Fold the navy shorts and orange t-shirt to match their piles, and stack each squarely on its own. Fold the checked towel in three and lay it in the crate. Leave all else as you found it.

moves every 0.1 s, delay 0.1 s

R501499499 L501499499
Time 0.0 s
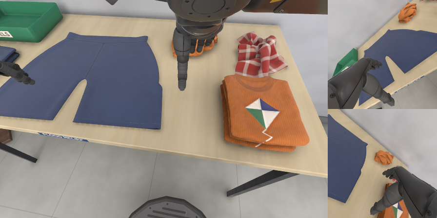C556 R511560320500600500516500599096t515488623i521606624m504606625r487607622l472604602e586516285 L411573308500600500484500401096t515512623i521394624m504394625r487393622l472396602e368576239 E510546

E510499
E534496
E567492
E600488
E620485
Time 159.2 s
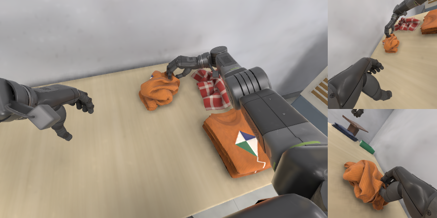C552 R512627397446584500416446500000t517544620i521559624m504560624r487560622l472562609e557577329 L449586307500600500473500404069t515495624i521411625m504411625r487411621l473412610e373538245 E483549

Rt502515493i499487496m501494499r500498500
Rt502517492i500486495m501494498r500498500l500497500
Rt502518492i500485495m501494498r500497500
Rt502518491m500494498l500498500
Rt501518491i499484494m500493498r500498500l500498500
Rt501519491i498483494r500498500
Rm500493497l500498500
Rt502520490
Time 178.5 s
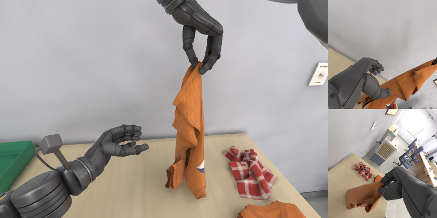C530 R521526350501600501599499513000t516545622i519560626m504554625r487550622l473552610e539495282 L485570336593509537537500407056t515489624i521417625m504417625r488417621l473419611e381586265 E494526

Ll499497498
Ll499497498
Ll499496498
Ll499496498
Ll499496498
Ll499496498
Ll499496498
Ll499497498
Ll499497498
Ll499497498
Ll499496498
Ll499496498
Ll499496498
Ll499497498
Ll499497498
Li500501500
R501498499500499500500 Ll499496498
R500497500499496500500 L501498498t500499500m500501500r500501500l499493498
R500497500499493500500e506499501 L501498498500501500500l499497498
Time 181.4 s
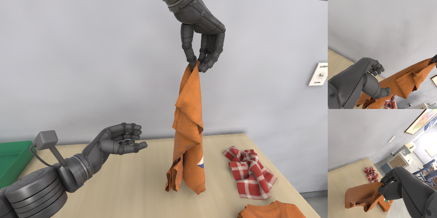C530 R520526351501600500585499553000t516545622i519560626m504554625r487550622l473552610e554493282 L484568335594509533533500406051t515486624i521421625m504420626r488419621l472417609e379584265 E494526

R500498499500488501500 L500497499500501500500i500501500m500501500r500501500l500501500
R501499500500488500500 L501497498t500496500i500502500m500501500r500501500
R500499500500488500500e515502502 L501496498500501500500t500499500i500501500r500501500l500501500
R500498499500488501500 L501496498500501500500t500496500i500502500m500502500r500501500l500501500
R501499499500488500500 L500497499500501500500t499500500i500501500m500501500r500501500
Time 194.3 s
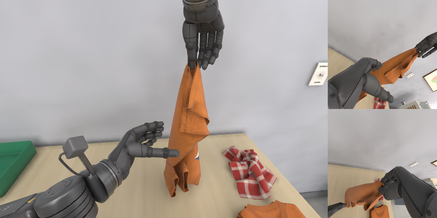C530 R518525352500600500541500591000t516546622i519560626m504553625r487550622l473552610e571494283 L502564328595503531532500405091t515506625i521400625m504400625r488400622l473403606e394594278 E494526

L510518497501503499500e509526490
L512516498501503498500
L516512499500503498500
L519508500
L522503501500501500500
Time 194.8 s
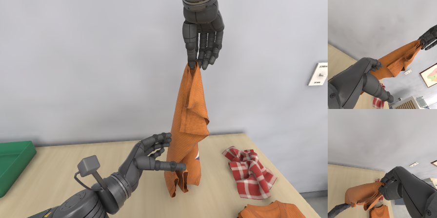C530 R518525352500600500541500591000t516546622i519560626m504553625r487550622l473552610e571494283 L507573327596500526526500404091t515506625i521400625m504400625r488400622l473403606e399604274 E494526

L522501501
L522500502e521504512
L521500502e520503512
L520500503e520503511
L518500506e518502509
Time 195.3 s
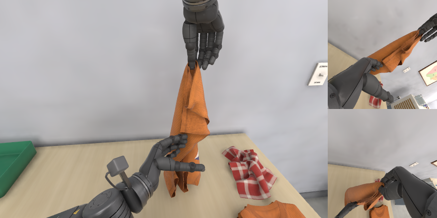C530 R518525352500600500541500591000t516546622i519560626m504553625r487550622l473552610e570494283 L519574329597500525525500403091t515506625i521400625m504400625r488400622l473403606e409608280 E494526

L511499512e510498507
L503499517e503495505
L498499520e499494505
L497499520e499494505
L498499518e499494504
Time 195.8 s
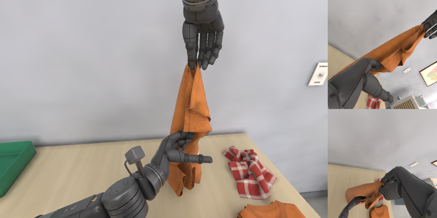C530 R518525352500600500541500591000t516546622i519560626m504553625r487550622l473552610e570494283 L523574336597500525525500403091t515506625i521400625m504400625r488400622l473402606e414607284 E494526

L498498516e500495503
L499498511e500496503
L499499507e500497502
L499499503e500498501
hold
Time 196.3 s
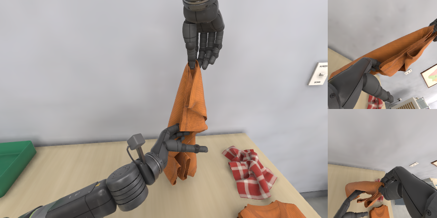C530 R518525351500600500541500591000t516546622i519560626m504553625r487550622l473552610e570494282 L522574344597500525525500403091t515506625i521400625m504400625r488400622l473402606e414604285 E494526

hold
L500499499
hold
hold
Ll499498499
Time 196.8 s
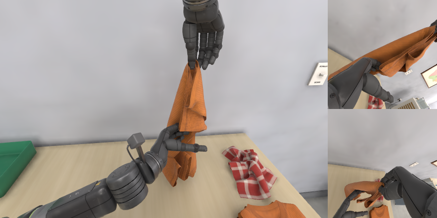C530 R518525352500600500541500591000t516546622i519560626m504553625r487550622l473552610e571494283 L522574344597500526526500403091t515506625i521400625m504400625r488400622l473402605e414604285 E494526

hold
hold
hold
hold
hold
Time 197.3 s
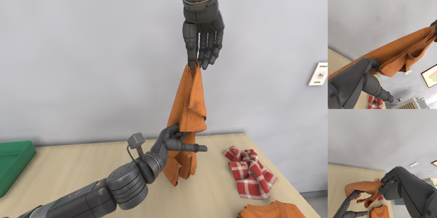C530 R518525352500600500541500591000t516546622i519560626m504553625r487550622l473552610e571494283 L522574344597500526526500403091t515506625i521400625m504400625r488400622l472402606e414604285 E494526

hold
hold
hold
hold
hold
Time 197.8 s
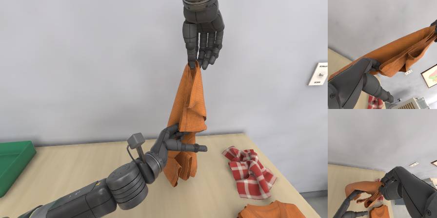C530 R518525352500600500541500591000t516546622i519560626m504553625r487550622l473552610e571494283 L522574344597500526526500403091t515506625i521400625m504400625r488400622l472401605e414604285 E494526

hold
hold
hold
hold
hold
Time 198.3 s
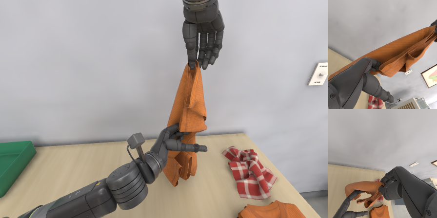C530 R518525352500600500541500591000t516546622i519560626m504553625r487550622l473552610e570494283 L522574344597500526526500403091t515506625i521400625m504400625r488400622l472401605e414604285 E494526

hold
hold
hold
hold
hold
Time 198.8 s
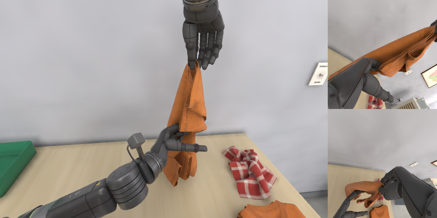C530 R518525352500600500541500591000t516546622i519560626m504553625r487550622l473552610e570494283 L522574344597500526526500403091t515506625i521400625m504400625r488400622l472401605e414604285 E494526

hold
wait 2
L500496499
L499493498t500499500i500501500m500501500r500501500l500499500
L498490498t500498501i500503501r500506500l500503502
L497488498t501500500i500502500m500502500r500501500l500501500
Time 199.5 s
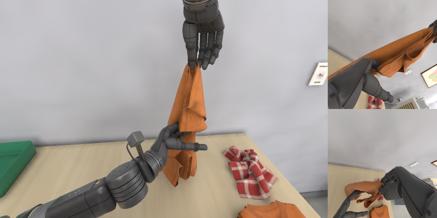C530 R518525352500600500541500591000t516546622i519560626m504553625r487550622l473552610e571494283 L522573344597500525525500403090t515506625i521400625m504400625r488400622l472401605e414603286 E494526

L496486498t500499500i500502500m500501500r500504500l500503501
L495486498t500493501i500504501m500502500r500503500l500501501
L494487499t500499499i500502500m500503500r500502500l499498499
L494488501t500499499i500504500m500505500r500502500l499499500e493489503
L494490502t500500499i500502499e493489503
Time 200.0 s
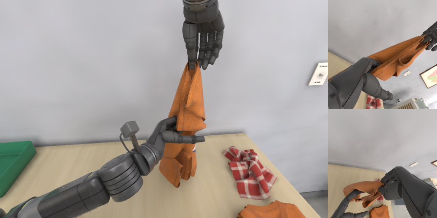C530 R518525352500600500541500591000t516546622i519560626m504553625r487550622l473552610e571494283 L519566344597500525525500403082t515502625i521406626m504404625r488405622l472404607e411598288 E494526

L493492502t500497500i500502500m500503500r500502500
L494494502t500494501i500502500r500505500l501504502
L496495501t500499500i500501500m500501500r500501500l501500500
L499497500t500497500i500502500m500501500r500504500l501503501
Lt500491500i500505500m500503499r500503500l500503501
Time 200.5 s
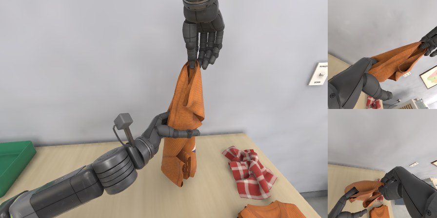C530 R518525351500600500541500591000t516546622i519560626m504553625r487550622l473552610e571494282 L517564345597500526526500403076t515499625i521408625m504407625r488409622l473407608e409595288 E494526

Lt500501500i500501500m500501500r500500499l499500500
Lt500502500i500498500m500499500r500497500l500497499
Lt500505499
Li500501500m500501500r500501500l500501500
Lt500501500i500501500m500501500r500504500l500504501
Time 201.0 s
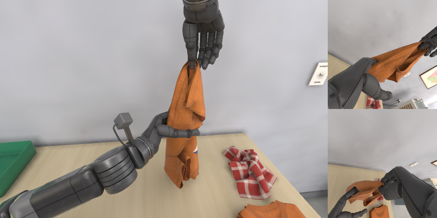C530 R518525351500600500541500591000t516546622i519560626m504553625r487550622l473552610e571494282 L517563345597500526526500403075t515498625i521408626m504408625r488408622l473406607e409595288 E494526

Lt500492501i500505500m500504500r500507500l500506502
Lt500499500i500499500m499500500r500501500l500500501
Lt500492500i500503500m500502500r500503500l500502501
Lt500503499i500499500r500497500l500501500
Lt500499500i500502500r500501500
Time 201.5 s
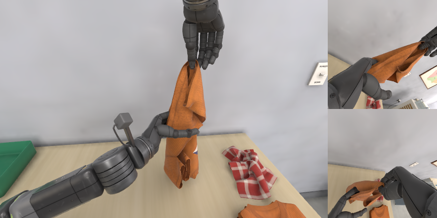C530 R518525351500600500541500591000t516546622i519560626m504553625r487550622l473552610e571494282 L517564345597500526526500403067t515493625i521411626m504410625r488413622l473411609e409595288 E494526

Li500499500l500502500
Lt500497500i500501500m500501500r500504500l499499499
Lt500489500i500504500m500503500l499499499
Lt501482499i500509500m500505500l499497498
Lt500502500i500501500m500501500r500498500l499497498
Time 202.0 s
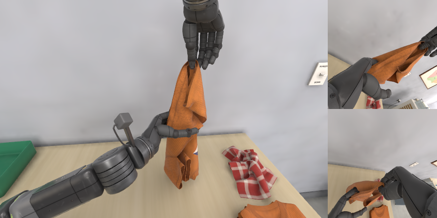C530 R518525351500600500541500591000t516546622i519560626m504553625r487550622l473552610e571494282 L517564345597500526526500403060t515489625i521414626m504413625r488415622l473417611e409595288 E494526

Lt500507500m500501500r500498500l499493498
Lm500499500
Lt500501500i500501500m500501500r500501500
Lt500497500i500501500r500506500l500501499
Lt500500499i500499500r500501500l500502499
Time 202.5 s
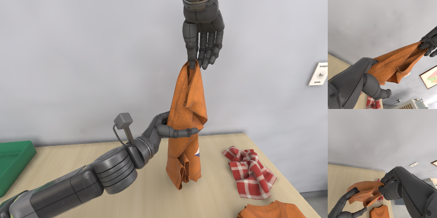C530 R518525351500600500541500591000t516546622i519560626m504553625r487550622l473552610e571494282 L517563345597500526526500403061t515491625i521415626m504415625r488414622l473414610e409595288 E494526

Lt500498500i500501500m500501500r500503500
Lt500492500i500505500m500503500r500503500l499502498
Lt500496500i500503500r500503500l499498499
Li500504500m500504500l500501500
Lt500492499i500504500m500504500r500504500l500504500
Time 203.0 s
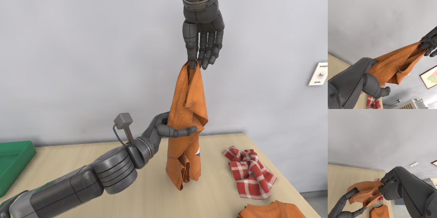C530 R518525351500600500541500591000t516546622i519560626m504553625r487550622l473552610e571494282 L517563345597500526526500403051t515485624i521418626m504418625r488419622l472417609e409595288 E494526

Lt500501500i500501500m500501500r500501500l500502500
Lt500499500i500504500m500504500r500503500l500503500
Lt500496500i500504500r500505500l500505500
Lt500501500i500501500m500501500r500502500l500501500
Lt500497500i500504500m500504500r500503500l500503500
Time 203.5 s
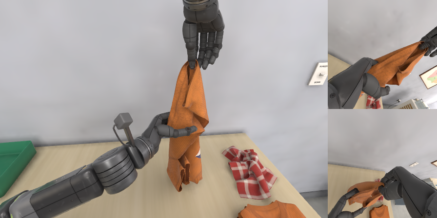C530 R518525351500600500541500591000t516546622i519560626m504553625r487550622l473552610e571494282 L517564345597500526526500403043t515481624i521424626m504423625r488424622l473423609e409595288 E494526

Lt500493499i500506499m500503499r500505500l500505500
Lt500501500i500501500m500501500r500502500l500501500
Lt500499500i500502500m500501500r500502500l500502500
Lt500497500i500503500m500502500r500504500l500504500
Lt501486497i500509498m500505499
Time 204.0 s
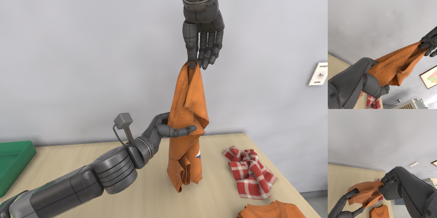C530 R518525351500600500541500591000t516546622i519560626m504553625r487550622l473552610e571494282 L517564345597500526526500403038t515479624i521427626m504425625r488428622l472425609e409595288 E494526

Lt502476494i500513497m500507498r500504500l500504500
Lt502479494i500512497m500507498r500503500l500503500
Lt501488497r500504500l500504500
Lt500495499i500505499m500505500r500505500l500505500
Lt499499500i500503500r500505500l500505500
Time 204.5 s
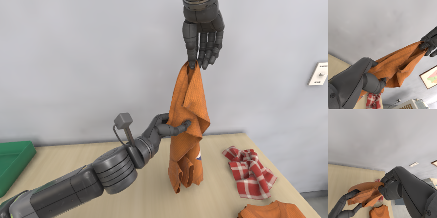C530 R518525351500600500541500591000t516546622i519560626m504553625r487550622l473552610e571494282 L517563345597500526526500403003t517456619i521441622m504434623r488435622l472433609e409595288 E494526

Lt500494498i500506499m500505500l500504500
Lt500493498i500506499m500504500r500504500l500504500
Lt501487495i500510497m500506499
Lt501486494i499511496m500505499r500503500l500503500
Lt502486494i499512496m500505499r500503500l500503500
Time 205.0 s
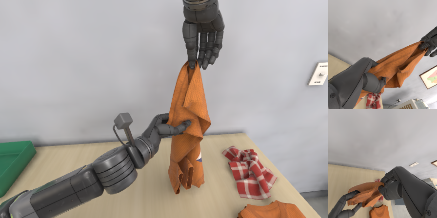C530 R518525351500600500541500591000t516546622i519560626m504553625r487550622l473552610e571494282 L517563345597500526526500403000t516454619i521442624m504441623r488440622l472438609e409595288 E494526

Lt502486493i499514495m500504499r500503500l500503500
Lt502485493m500504499r500503500l501503500
Li499515495r500503500
Lm500504499l500502500
Lt502484493i499516495l500502500
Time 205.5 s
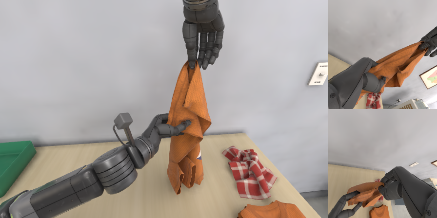C530 R518525351500600500541500591000t516546622i519560626m504553625r487550622l473552610e571494282 L517563345597500526526500403000t516454620i521442625m504444623r488445622l473442609e409595288 E494526

Lt503483492i499516494m501505499r500502500
Li499517494l500502500
Lt503482491m501506498r500502500l500502500
Li500518493
Lt503481491r500502500
Ll500501500
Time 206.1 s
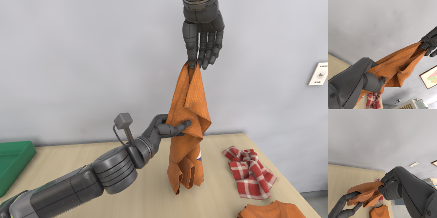C530 R518525351500600500541500591000t516546622i519560626m504553625r487550622l473552610e571494282 L517563345597500526526500403000t515454621i520442625m504445624r488447622l472446609e409595288 E494526

Lm500506498
Lt503481491i498518493
Ll500501500
Lt503480490m500507497r500501500
Li497519492
Ll500501500
hold
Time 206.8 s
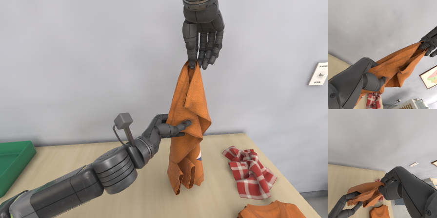C530 R518525351500600500541500591000t516546622i519560626m504553625r487550622l473552610e571494282 L517563345597500526526500403000t515454621i520442626m504446624r488450622l472447609e409595288 E494526

hold
Lt505480490
hold
hold
hold
hold
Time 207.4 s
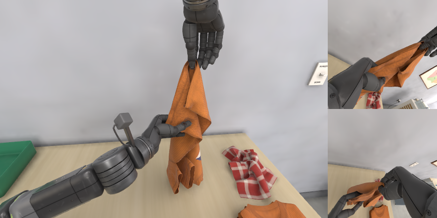C530 R518525351500600500541500591000t516546622i519560626m504553625r487550622l473552610e571494282 L517563345597500526526500403000t514454621i517442626m503446624r488450622l472448609e409595288 E494526

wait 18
L497498499t504482492i503519493l500499500
L495498498t503493498i503512496m501502499r500496500l500496500
L494499497t501509502i502501498m501496500r500493500l500492500
L495499497t499511503i500500499m500497501l500494500
L495499497t500519503i500494499m500491500r500493499l500492500
L495499498t500515502i500492500r500492500l500493500
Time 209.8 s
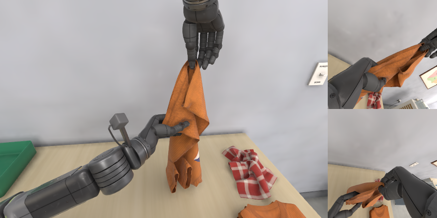C530 R518525351500600500541500591000t516546622i519560626m504553625r487550622l473552610e571494282 L515563345597500526526500403001t515459623i521443625m504443625r488444622l472442609e407595287 E494526

Lt500508501i500494500m500494500r500493500l500493500
L499499499t500501500r500495500
hold
Ll501499500
hold
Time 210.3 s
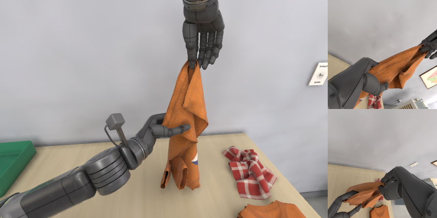C530 R518525352500600500541500591000t516546622i519560626m504553625r487550622l473552610e571494282 L514563345597500525525500403021t515471624i521436625m504436625r488436621l472434609e406595286 E494526

hold
hold
hold
hold
hold
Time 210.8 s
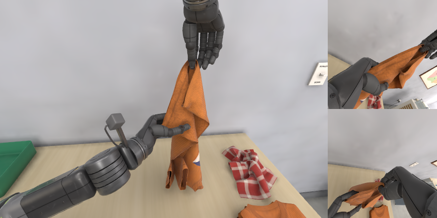C530 R518525351500600500541500591000t516546622i519560626m504553625r487550622l473552610e571494282 L514563345597500526526500403020t515471624i521435625m504436625r488435621l473433609e406595286 E494526

hold
hold
hold
hold
hold
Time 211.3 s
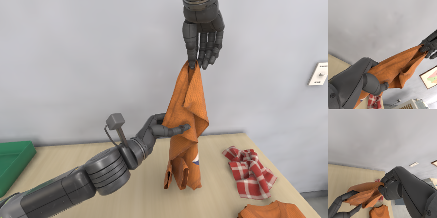C530 R518525351500600500541500591000t516546622i519560626m504553625r487550622l473552610e571494282 L514563345597500526526500403020t515471624i521435625m504436625r488435621l473433609e406595286 E494526

hold
hold
hold
hold
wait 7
L498499498t500502500i500499500m500498500r500498500l500498500
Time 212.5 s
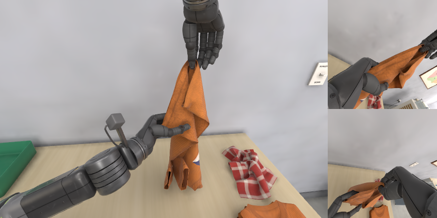C530 R518525351500600500541500591000t516546622i519560626m504553625r487550622l473552610e571494282 L514563345597500526526500403020t515471624i521435625m504436625r488435621l473433609e406595286 E494526

L495498497t500503500i500497500m500497500r500497500l500497500
L493498496m500497500r500497500
L493498496t500502500i500497500m500498500r500497500l500498500
L494498497t500503500i500497500m500497500r500497500l500497500
L494498497
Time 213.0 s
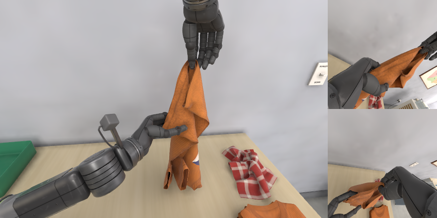C530 R518525351500600500541500591000t516546622i519560626m504553625r487550622l473552610e571494283 L511563344597500526526500403027t515474624i521432625m504432625r488432621l473430609e404595285 E494526

L494498497t500503500i500497500m500497500r500497500l500497500
L494498497t500503500m500498500l500498500e493496497
L494498497t500503500i500497500m500497500r500497500l500497500e493496497
L494498497t500503500e493497496
L494498497t500503500i500497500m500497500r500497500l500497500e494498496
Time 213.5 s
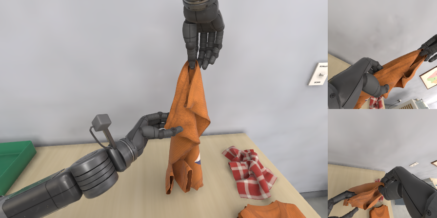C530 R518525352500600500541500591000t516546622i519560626m504553625r487550622l473552610e571494283 L508563343597500526526500403035t515478624i521428625m504428625r488428621l473426609e401594283 E494526

L494498497e494498496
L494499497t500504500i500497500m500497500r500497500l500496500e494499496
L495499497e494499497
L497499498m500498500r500498500l500498500
hold
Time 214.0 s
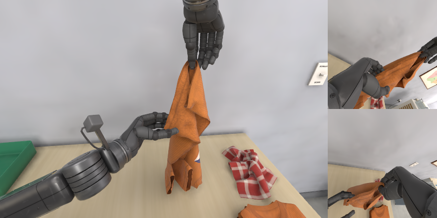C530 R518525352500600500541500591000t516546622i519560626m504553625r487550622l473552610e571494283 L505562342597500526526500403043t515482624i521424625m504424625r488424621l473421609e397593281 E494526

hold
hold
hold
hold
hold
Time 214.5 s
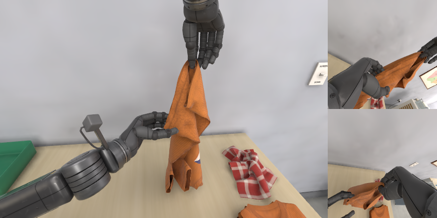C530 R518525351500600500541500591000t516546622i519560626m504553625r487550622l473552610e571494283 L505562342597500526526500403044t515483624i521424625m504424625r488423621l473421609e397593281 E494526

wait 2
Lt500498500i500501500m500501500r500501500
L501499500t501496500r500506500l500506500
L502499501t501486498i500506499m500504499
L502499502t500496500i500504500m500505500r500503500l500503500
Lt500497500i500504500r500504500l500504500
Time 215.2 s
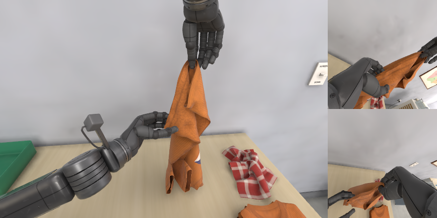C530 R518525351500600500541500591000t516546622i519560626m504553625r487550622l473552610e571494283 L505562342597500525525500403034t515475624i521427625m504426625r488428621l472426609e398593281 E494526

L501499501t500500501i500502501m500504501r500504500l500505500
L501499501t500498500i500504500m500505500r500505500
L502499501t500497500i500504500m500505500r500505500l500505500
L502499501t500496500i500505500m500505500r500504500l500504500
L501498501i500504500m500505500r500505500l500505500
